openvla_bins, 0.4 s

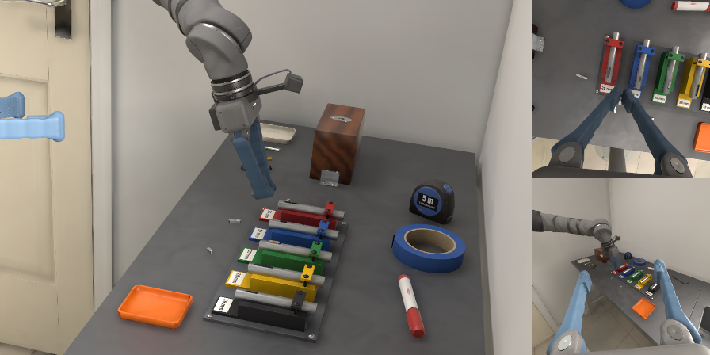R -283 -75 949, 82 -11 57, 57 24 -78, 124. L -4 18 1254, 27 90 35, -19 40 -90, 3. Camera 620, 8 -90 -42

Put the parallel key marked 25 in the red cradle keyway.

128 128 128 128 128 128 255 145 132 141 132 123 146 1
